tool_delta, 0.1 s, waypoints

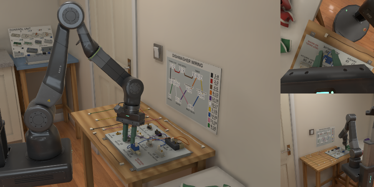R -56 634 1204, -9 98 -15, -86 0 52, 26. Base. Camera 723, 0 34 94, 100 1 0

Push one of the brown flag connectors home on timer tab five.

R510501506485511562500 B500499500
